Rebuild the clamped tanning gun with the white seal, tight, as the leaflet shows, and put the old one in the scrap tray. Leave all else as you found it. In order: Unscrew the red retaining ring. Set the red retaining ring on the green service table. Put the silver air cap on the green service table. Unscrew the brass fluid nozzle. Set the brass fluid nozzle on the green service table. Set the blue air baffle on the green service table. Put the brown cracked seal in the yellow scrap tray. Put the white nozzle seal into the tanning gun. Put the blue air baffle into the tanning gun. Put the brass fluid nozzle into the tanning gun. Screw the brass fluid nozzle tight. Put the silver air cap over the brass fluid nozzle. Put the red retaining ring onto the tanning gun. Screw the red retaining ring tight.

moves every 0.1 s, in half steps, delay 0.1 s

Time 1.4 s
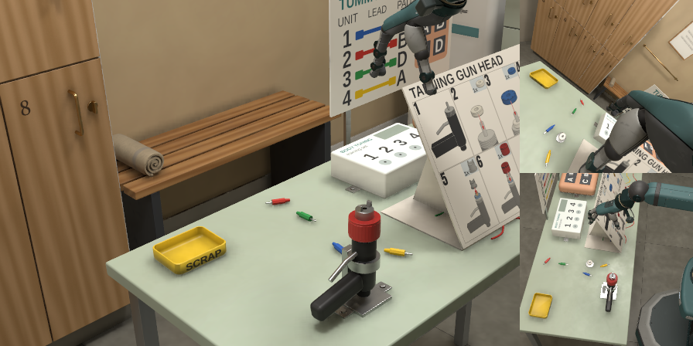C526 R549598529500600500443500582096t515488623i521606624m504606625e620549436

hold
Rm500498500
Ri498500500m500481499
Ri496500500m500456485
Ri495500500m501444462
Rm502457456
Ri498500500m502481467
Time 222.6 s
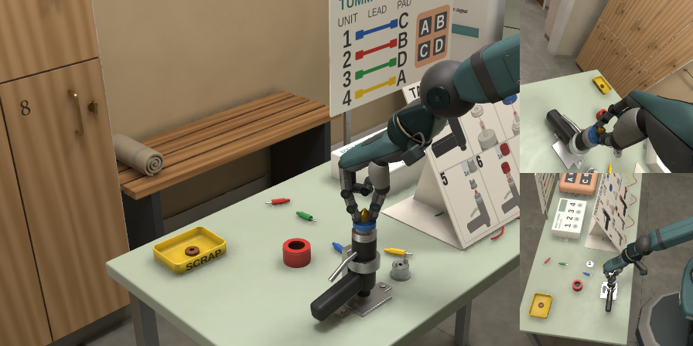C526 R530636493500600500419500558000t507537624i525554626m506544571e622549432

Rt510508497i495491496
Rt510508497
Rt510510497i496490496
Rt510511497i497489496
Rt509512496
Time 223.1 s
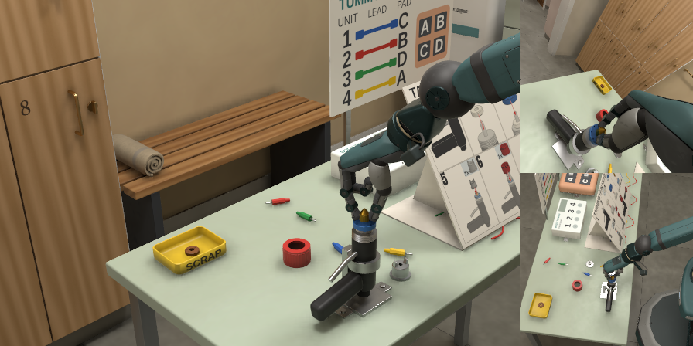C526 R530636493500600500419500558002t511534624i519557626m506544571e622549432

Rt504499500i498501500
Rt502496499i499504499
Rt501495499i500504499
Rt497497499i504503499
Rt491500500i508500500
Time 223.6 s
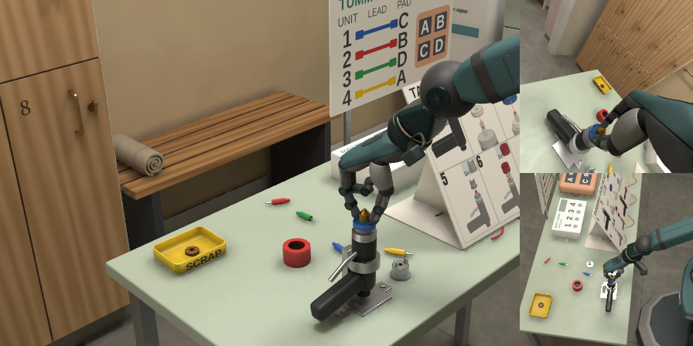C526 R530636493500600500419500558007t516530624i515561625m506544571e622549432

Rt487504500i511496500
Rt489506500i510494500
Rt496508500i504493500
Rt504510500i498491499
Rt509511499i494488497
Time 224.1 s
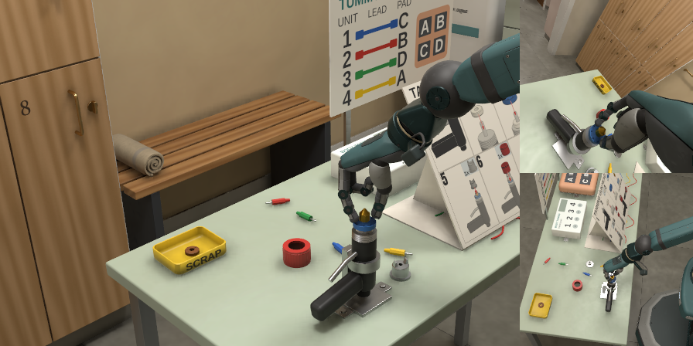C526 R530636493500600500419500558001t503534624i528557625m506544571e622549432

Rt511507499i495491497
hold
Ri496492497
Rt509507498i495492496
Rt510507498
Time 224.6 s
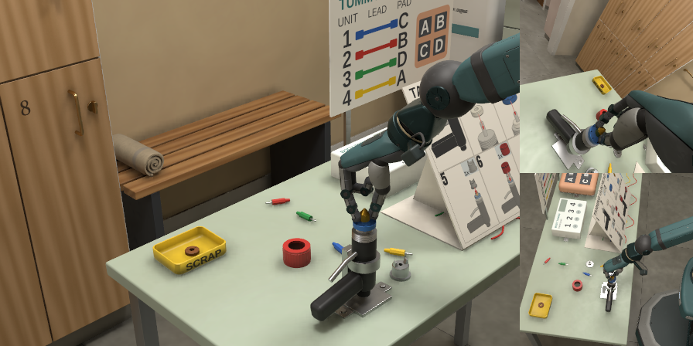C526 R530636493500600500419500558000t507537624i525554626m506544571e622549432

Rt510508497i495491496
Rt511509497i496490496
Rt510510496
Ri498489496
Rt504511496
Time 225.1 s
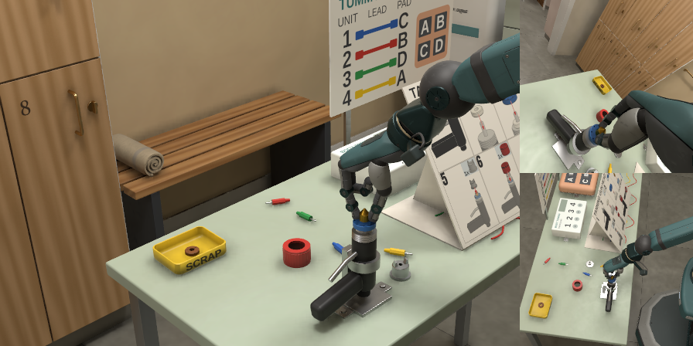C526 R530636493500600500419500558002t513533624i518558626m506544571e622549432

Rt503506498i500494497
Rt502498499i500502499
Rt502495500i500505500
hold
Rt500497500
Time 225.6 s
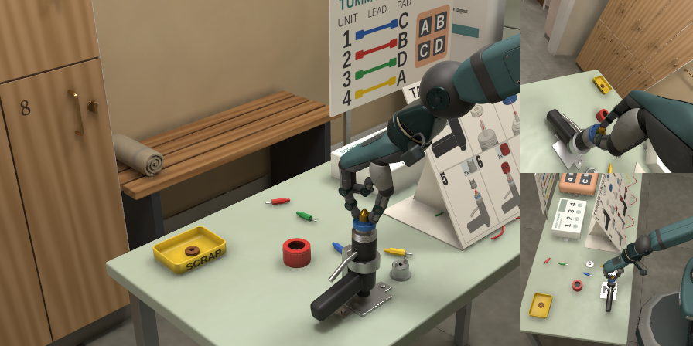C526 R530637493500600500419500558007t516530624i516561625m506544571e622549432

Rt499499500i501501500
hold
Rt500501500i499500500
Rt500501501i499501500m500500502
Ri499502500
Rt500501501i500497500m500500503
Rt499505500i500494500
Rt499506500
Rt500506500i501494500
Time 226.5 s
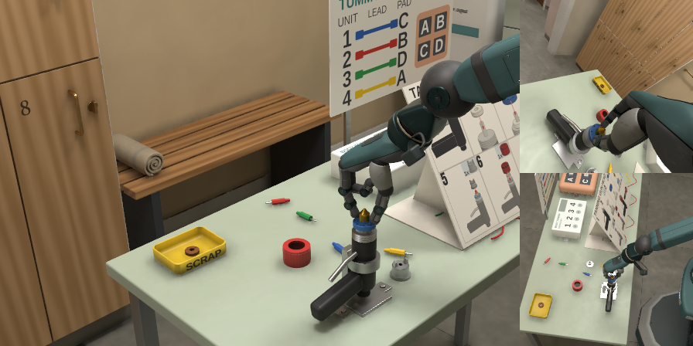C526 R530636493500600500419500558009t516529625i516562626m506544573e622549432

Rt500502499i500497499
Rt501505498i501493498
Rt501509497i502489496m500500497
Rt501511497i502488496
Rt501511497m500500497
Rt501511497i502488496m500500497
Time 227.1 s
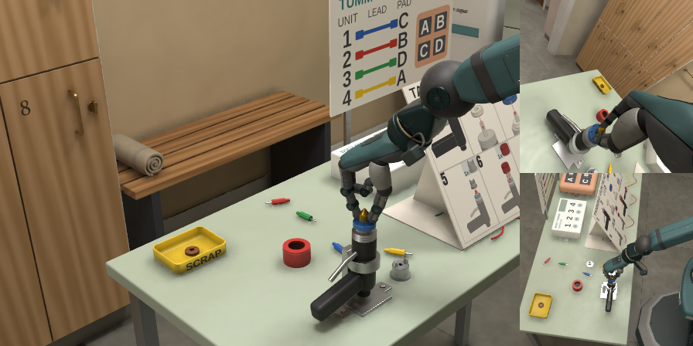C526 R530636493500600500419500558003t515533624i516558626m506544572e622549432

Rm500500497
Rm500500497
hold
Rm500500497
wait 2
Rm500500497
